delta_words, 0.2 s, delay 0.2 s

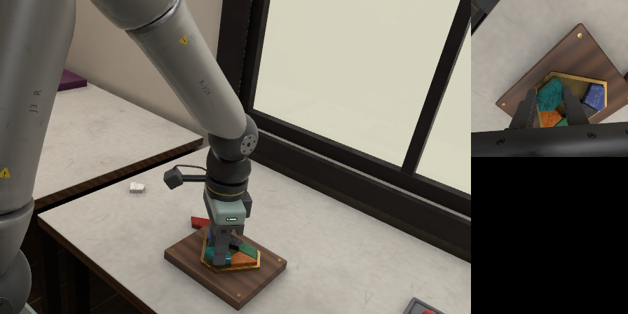R 31 488 595, 0 100 0, -23 0 97, 34. Camera 544, 6 45 89, 99 -13 0

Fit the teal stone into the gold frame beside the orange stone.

R down 10 tipaway 0 close 6
